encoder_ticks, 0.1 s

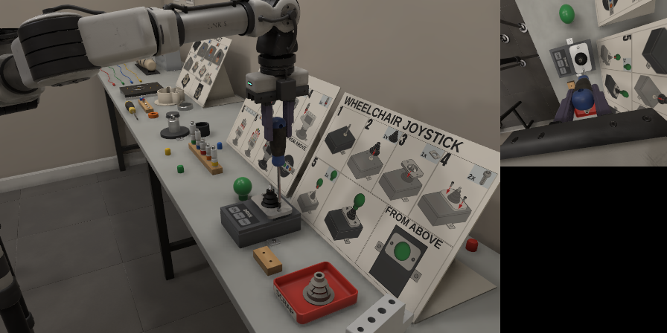R joints 87 108 -89 88 108 -91 102, 655 -363 237, 0 0 -100, 98 -18 0, 31. Torso joints 654. Base. Camera 172 -988 541, 50 75 -43, 82 -57 -4
3037,3271,1031,3054,3272,1014,3209,31,654,0,0,2048

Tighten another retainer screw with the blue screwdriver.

3037,3248,1054,3055,3251,991,2890,22,655,0,0,2048
